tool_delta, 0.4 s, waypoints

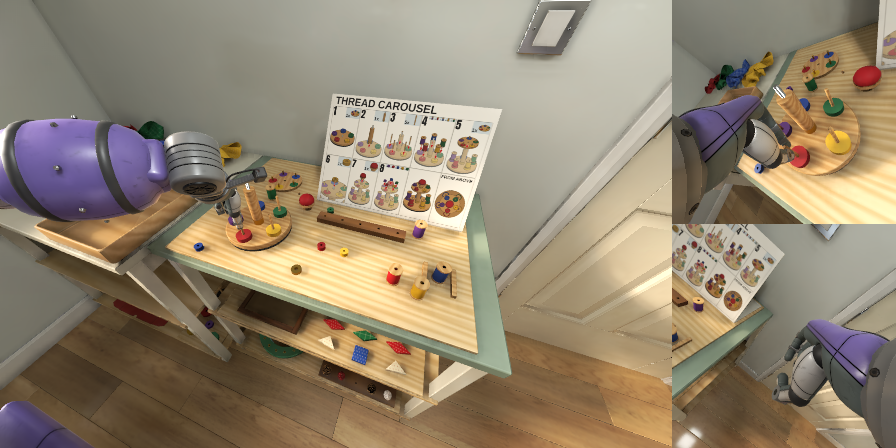R 466 205 199, 0 100 0, 17 0 99, 12, tips 17 28 106, 18 66 108, 6 43 74, -10 40 66. L -229 351 386, 0 100 0, 43 0 -90, 0, tips 15 -34 124, 17 -51 125, 7 -44 71, -10 -40 63. Base. Head 20 43. Camera 436, 0 68 73, 100 0 0

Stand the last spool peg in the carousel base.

R500500500500500500501t500500500i499500500m500500500r500500500 L500500500500500500504t500503500i500496501m500500500r500500500 B500500500
